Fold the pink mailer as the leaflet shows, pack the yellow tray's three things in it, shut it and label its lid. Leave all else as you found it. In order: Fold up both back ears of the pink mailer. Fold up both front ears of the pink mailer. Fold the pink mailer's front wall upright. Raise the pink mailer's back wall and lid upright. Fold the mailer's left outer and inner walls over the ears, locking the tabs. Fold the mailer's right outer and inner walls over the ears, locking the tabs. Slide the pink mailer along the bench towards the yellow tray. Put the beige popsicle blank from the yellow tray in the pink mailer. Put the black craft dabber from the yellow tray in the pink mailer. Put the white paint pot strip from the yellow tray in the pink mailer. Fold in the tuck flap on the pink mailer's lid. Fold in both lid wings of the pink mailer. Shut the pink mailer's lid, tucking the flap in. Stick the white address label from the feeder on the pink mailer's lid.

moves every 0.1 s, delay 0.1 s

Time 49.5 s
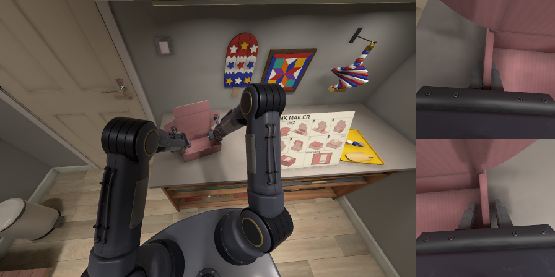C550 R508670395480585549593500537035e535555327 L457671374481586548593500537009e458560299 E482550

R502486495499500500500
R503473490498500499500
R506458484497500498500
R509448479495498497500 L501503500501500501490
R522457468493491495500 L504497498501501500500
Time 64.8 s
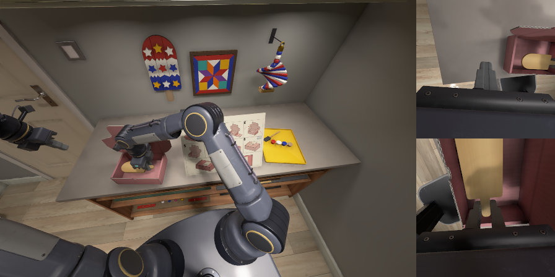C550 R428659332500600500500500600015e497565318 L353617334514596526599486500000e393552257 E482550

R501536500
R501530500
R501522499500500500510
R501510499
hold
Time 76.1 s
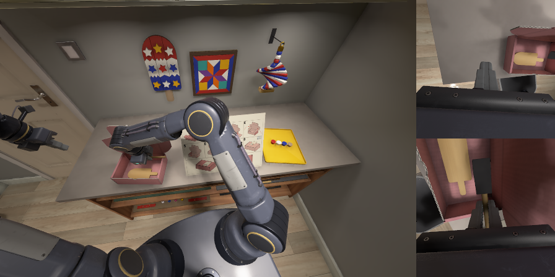C550 R420647342500595531499469595009e495561312 L353617334514596526599486500000e394552257 E482550

R465516510
R487521505502500501500
R500514503
R502504501
hold
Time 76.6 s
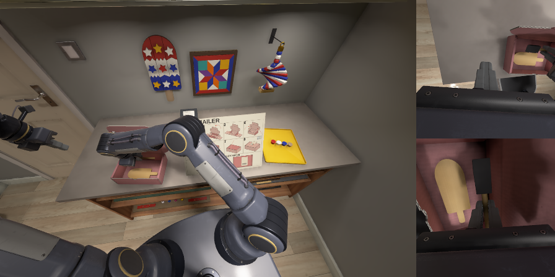C550 R413654344500594534500466594009e485569311 L353617334514596526599486500000e394552257 E482550

hold
hold
hold
R502499500
R502499501
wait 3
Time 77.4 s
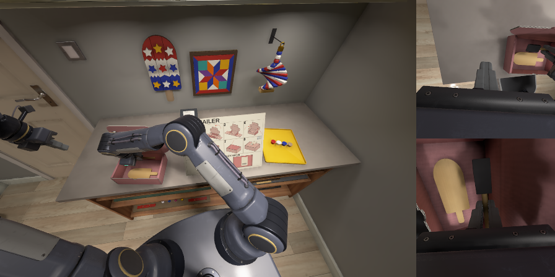C550 R414653345500594534500466594009e486569311 L353617334514596526599486500000e394552257 E482550

R502510499
R502521499
R501532499
R500536499e490520505
R501531499e492518505
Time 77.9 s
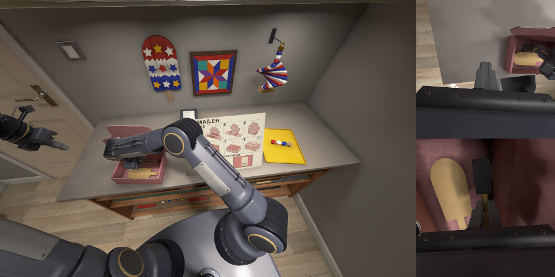C550 R414668345500594534500466594009e483575312 L353617334514596526599486500000e394552257 E482550

R501521500500500500509e494513503
R502510500e496507501
Re498504501
R501499499
hold
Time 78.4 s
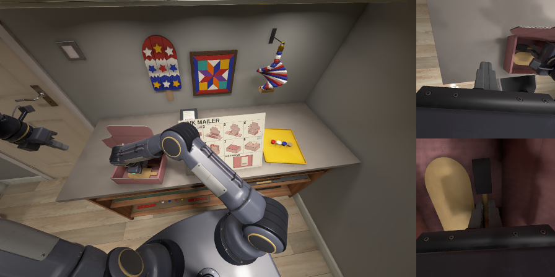C550 R414672345500594534500466594018e481578313 L353617334514596526599486500000e394552257 E482550

hold
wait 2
R501485500
R502468500
R504451499
R511444496
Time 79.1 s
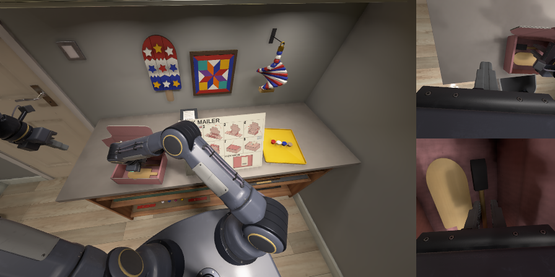C550 R414663345500594534500466594018e485572312 L353617334514596526599486500000e394552257 E482550

R531454491498499500500
R553474486495498500500
R566486484494498500500
R569492483494498499525e556468505
R569494482494498499500
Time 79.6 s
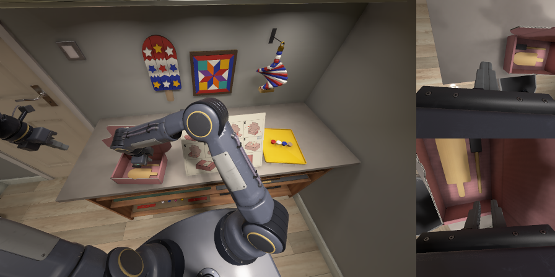C550 R436646339499596528497472596018e509551313 L353617334514596526599486500000e393552257 E482550

R570495482493498499500
R570495483493498499500
R570495485494498499500
R571496488494499499500
R571497492495499499500
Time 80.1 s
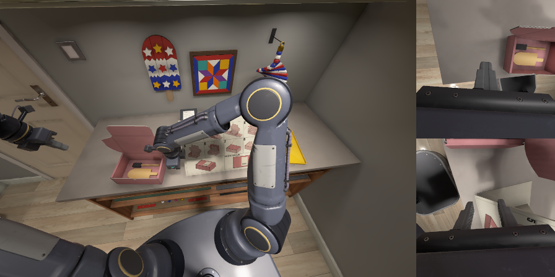C550 R473643331499598518493482598043e540540307 L353617334514596526599486500000e393552257 E482550

R571498497495500500500
R572499501496501500500
R571500505496501499500
R571500507497501499500
R569500509497502500500
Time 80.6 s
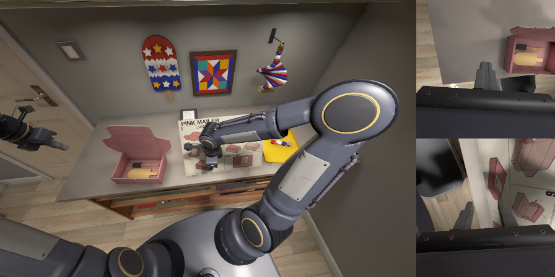C550 R510643332499599510493490599043e564536290 L353617334514596526599486500000e393552257 E482550

R569500509497502500500
R571500509497502499500
R570500509498501499500
R570500509498501499500
R569501509498502499500
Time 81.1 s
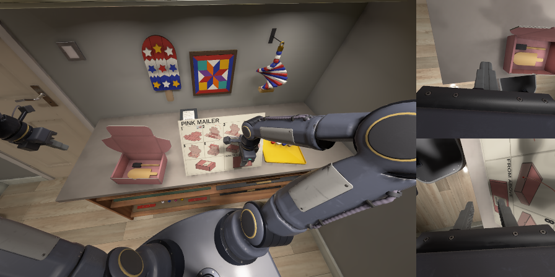C550 R547643337499600505496495600043e569535276 L353617334514596526599486500000e393552257 E482550

R568502512497502499500
R569503516497502500500
R565505523498503500500
R561508531499504499500
R555513540499506499500
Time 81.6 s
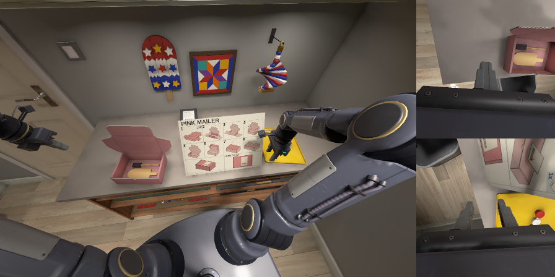C550 R582645346499600501502499600043e571538288 L353617334514596526599486500000e393552257 E482550

R548516546500507499500
R544517551500507499500
R541518554500507499500
R537520554501508500500
R532521548501507500500
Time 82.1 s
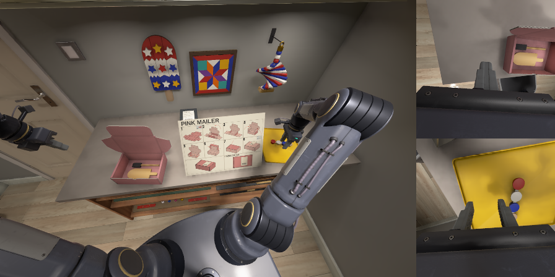C550 R607653372500600499514501599043e579555315 L353617334513596526599486500000e393552257 E482550

R522524533501504499500
R509524516501502499500
R501515505
R499504501
hold
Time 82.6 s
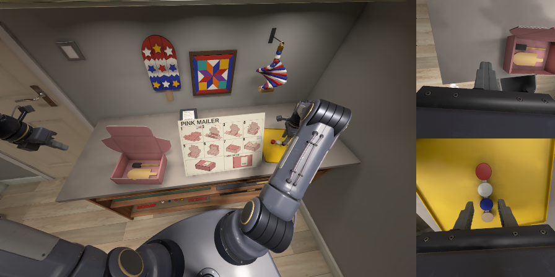C550 R615664384500600500520500598043e582566323 L353617333513596526599486500000e393552256 E482550

hold
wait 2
R498499500
hold
R499499499
hold
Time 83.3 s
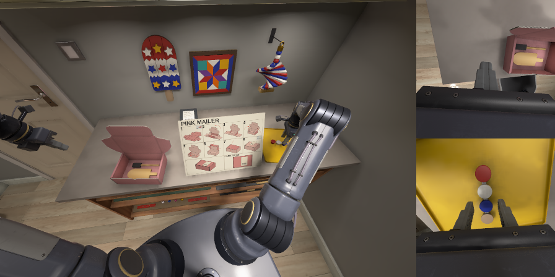C550 R615664384500600500520500598043e582566324 L353617334514596526599486500000e393552257 E482550

hold
hold
R500509500500501500500
R500518500500502500496
R501521500
R501517499
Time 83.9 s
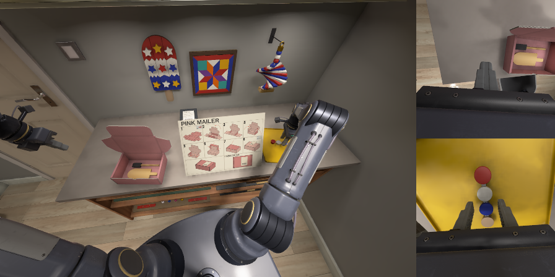C550 R615669384500600500522500598043e583570326 L353617334514596526599486500000e393552257 E482550

R500509499
hold
R500499499500500500496
hold
R500500499500500500496
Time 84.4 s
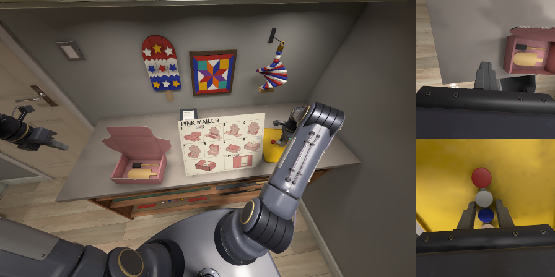C550 R615672384500600500522500598035e583571326 L353617334513596526599486500000e393552257 E482550

hold
R500499499500500500496
R500497499
R500489499500500500496
R500480499
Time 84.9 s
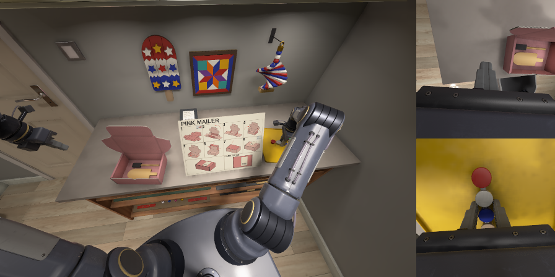C550 R615671384500600500522500598026e583570326 L353617333513596526599486500000e393552257 E482550

R500476499
R500477499
R500486499500500500496
hold
hold
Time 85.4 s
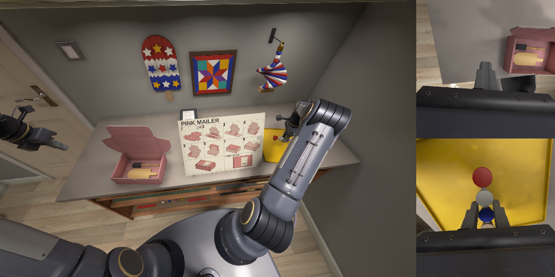C550 R615662384500600500522500598025e582566323 L353617334513596526599486500000e393552257 E482550

hold
hold
R493493488500498500500
R485487475500496500500
R478479461501494500500
R472474450500492501500
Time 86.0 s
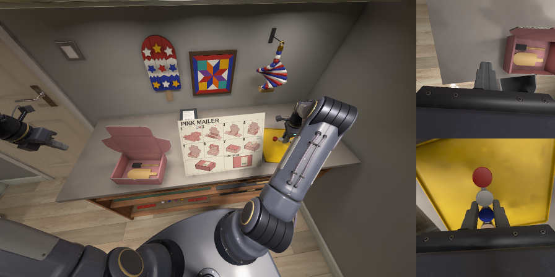C550 R611659377500600500518500598025e580556315 L353617333513596526599486500000e393552256 E482550

R467472447500491501500
R463474448499492500500
R456477452499493500500
R449481460499494501500
R441487469499495501500
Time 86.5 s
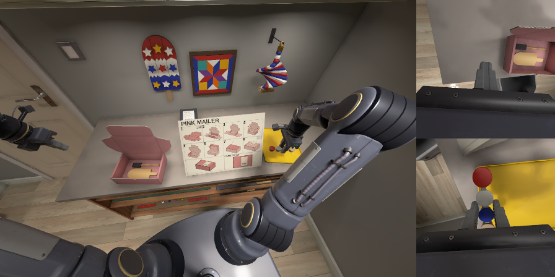C550 R591646351500600501503499600025e572538289 L353617334514596526599486500000e393552257 E482550

R435492476499496500500
R432495483500497500500
R433497489500498501500
R432499491
R431500491499499501500
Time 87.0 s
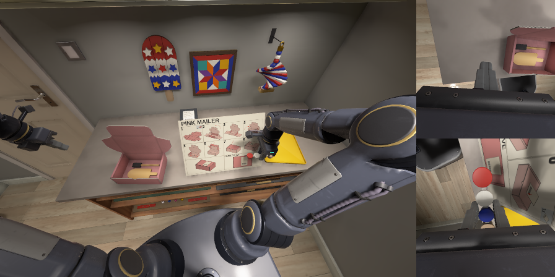C550 R556643341500600500497500600025e569535281 L353617334514596526599486500000e393552257 E482550

R431499490500498500500
R431499490500498500500
R431499490500498501500
R432499491
R431498491500499501500
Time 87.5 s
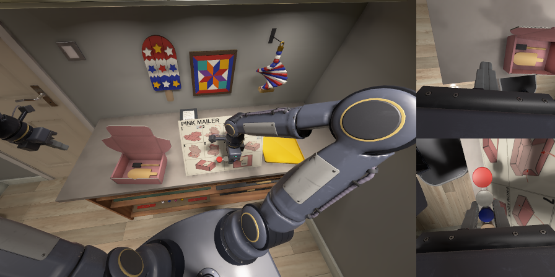C550 R519643335501600500494500600025e562537294 L353617334513596526599486500000e393552257 E482550

R431499491500499501500
R431499492
R432500494
R430500496
R432500498
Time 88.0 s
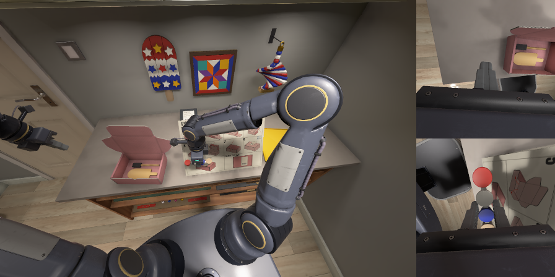C550 R482643331500600500493500600025e540541310 L353617334513596526599486500000e393552257 E482550

R433500499500501501500
R432501500500502501500
R433501502500502501500
R432501502500502501500
R432501502501503501500
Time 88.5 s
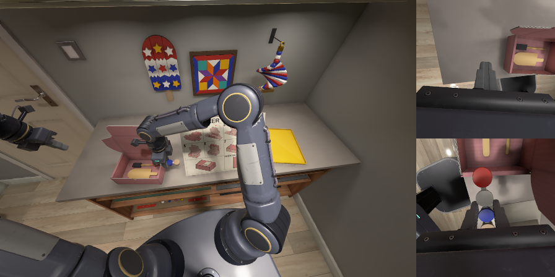C550 R441643331500600499496501600025e511553316 L353617334514596526599486500000e393552257 E482550

R432501502501503500500
R436503503500502500500
R442507503500502501500
R464515502e464532489
R484521500
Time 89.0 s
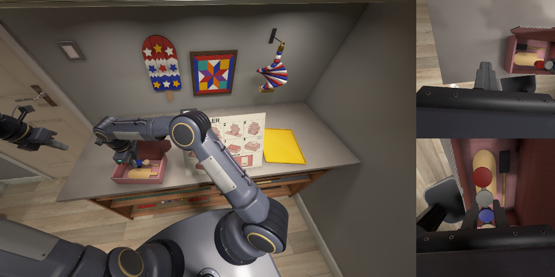C550 R411646332501600499500501600025e484573311 L353617334514596526599486500000e394552257 E482550

R498515501
hold
R502500500
hold
hold
hold
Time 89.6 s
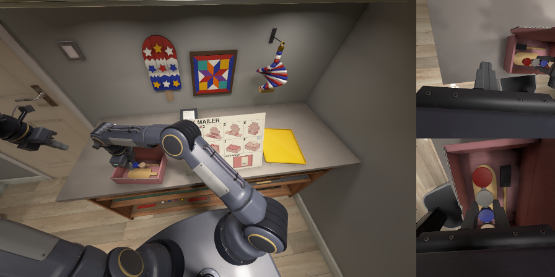C550 R409651332500600500500500600025e483574311 L353617334514596526599486500000e394552257 E482550

R502499500
R503499500
hold
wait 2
R501510499
R501522499
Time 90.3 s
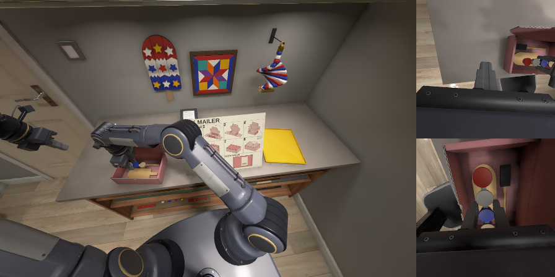C550 R409652332500600500500500600025e483574312 L353617334514596526599486500000e394552257 E482550

R502532499
R501536499
R501531500
R501523500500500500511
R502510499
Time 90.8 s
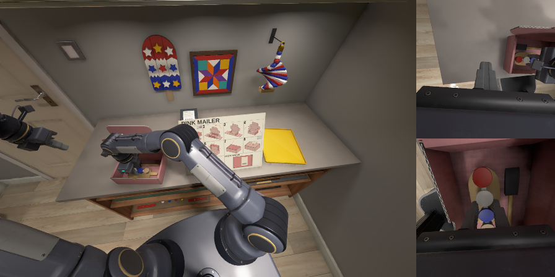C550 R409668332500600500500500600025e480582313 L353617334514596526599486500000e394552257 E482550

R501502499
hold
hold
hold
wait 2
R502487499
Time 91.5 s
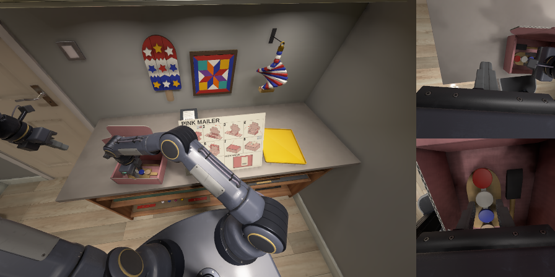C550 R409670332500600500500500600036e480582313 L353617334514596526599486500000e394552257 E482550

R502473500
R502456500
R505449499501502501489
R521452498502512503500
R540464497503522505477 L503498500
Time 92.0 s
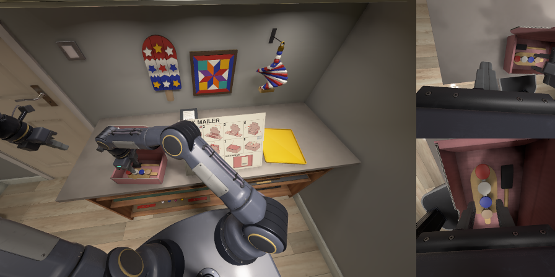C550 R413649332498600501507499600036e487568311 L353617334514596526599486500000e394552257 E482550

R553478498503528507500 L513494503500500501500
R559486498503531509480 L524490506500500503500
R561490500503534509500 L538485510500500504500
R556490502502535510495 L548481513500500504500
R547491507500536511500 L554479516500500505500
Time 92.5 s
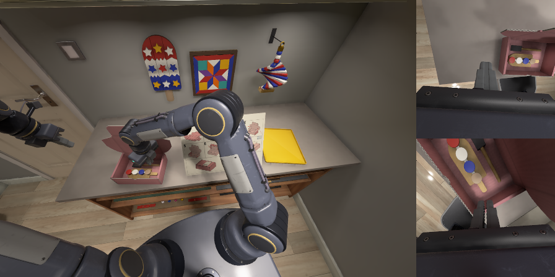C550 R439641332487599511556499583000e515543304 L365612337510596526599490500000e401546255 E482550

R536493512498535512500 L555479516500500505500
R527494516497534513500 L555479516500500505500
R523494518496534514500 L555481517500500504500
R522493519496533514500 L554487520500500503500
R520493518496531513500 L549495522500500502500
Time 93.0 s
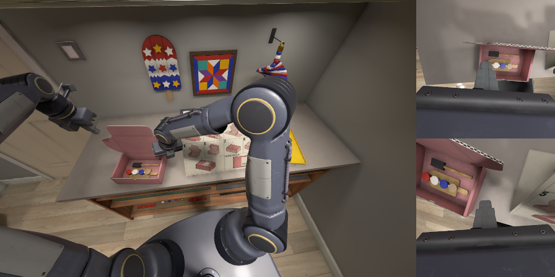C550 R456637341471594520594523526000e528536298 L396602348501597526600499500000e410541256 E482550

R516495514497524510500 L538501520
R511497509499516507500 L525503515
R505498504500508504500 L512502508
hold
R501499499
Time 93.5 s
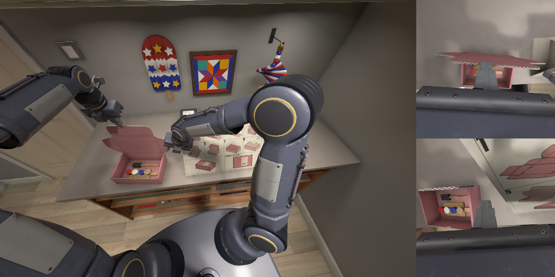C550 R461636346466591526594535500000e532535295 L408603355500597526600500500000e412542262 E482550

hold
L500500499
L501504500
L501508499
L501507493
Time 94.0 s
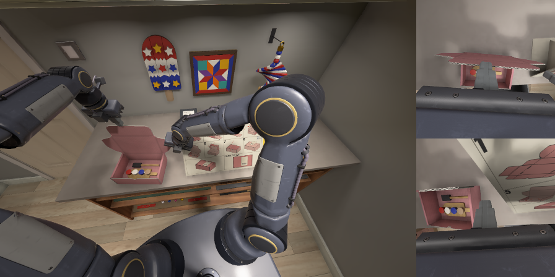C550 R461636346467591526594535500000e532535295 L408604355500597526600499500000e412542262 E482550

L500503486
L500505476
L500508470
L500511471
L500513476
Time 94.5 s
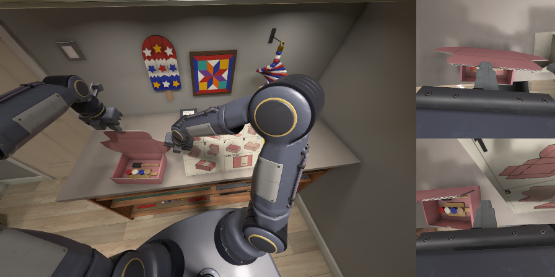C550 R461636346467591526594535500000e532535295 L408606345500596527600500500000e412538251 E482550

L500519478
L500525478
L500533480
L500535485
L501534492
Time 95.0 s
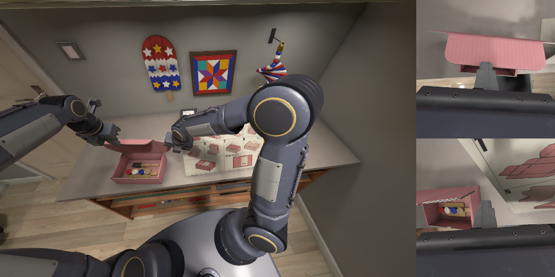C550 R461636346467591526594535500000e532535296 L408616335500597526600500500000e413537245 E482550

L501532499
L501527506
L501521511
L501515513e492507518
L501509512
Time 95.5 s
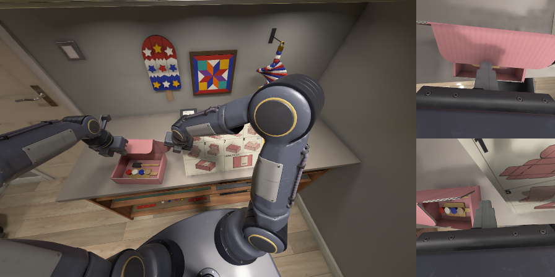C550 R461636346467591526594535500000e532535295 L408631338500597526600500500000e410540252 E482550

L500494500
L500475491
L501455497
L501447510
L501463525498500501500
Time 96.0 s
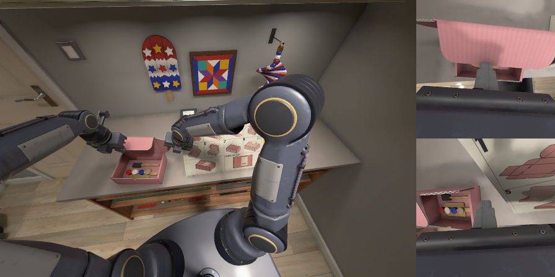C550 R461636346467591526594535500000e532535295 L408616339500597526600500500000e412538249 E482550

L501488533496500501500
L502509534496500500500
L501518527497500500500
L500520515
L501517503
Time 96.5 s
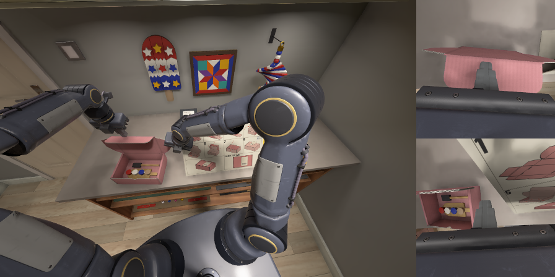C550 R461636346467591526594535500000e532535295 L408619353500598520600500500000e410544265 E482550

L501511489
L501508478
L501509469
L501512463
L501518459
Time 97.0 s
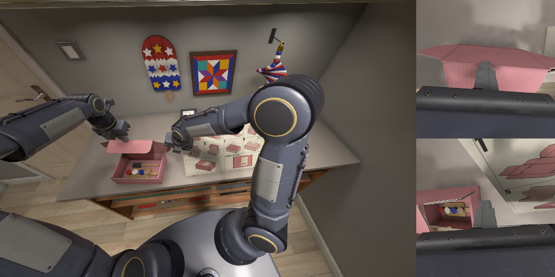C550 R461636346467591526594535500000e532535295 L408622344499598521600500500000e410540256 E482550

L501522461
L501526464
L501524471
L501507488
L501488505
